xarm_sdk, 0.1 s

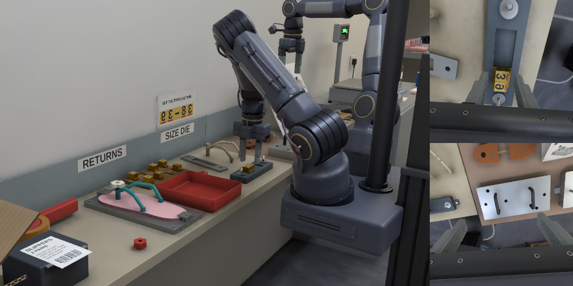R 443 -365 1101, 0 0 -100, 0 -100 0, 110. L 391 -38 857, 0 0 -100, -100 -9 0, 39. Camera -426 1311 1351, 56 -78 -27, -81 -59 4
right.set_servo_cartesian([443.2, -364.8, 1101.4, -180.0, 0.1, 0.0])
right.set_gripper_position(850)
left.set_servo_cartesian([391.4, -37.6, 857.5, -179.9, -0.2, -84.6])
left.set_gripper_position(305)

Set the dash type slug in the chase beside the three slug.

right.set_servo_cartesian([443.1, -364.6, 1101.5, -180.0, 0.0, -0.1])
left.set_servo_cartesian([401.9, -20.0, 884.5, -180.0, -0.1, -72.4])
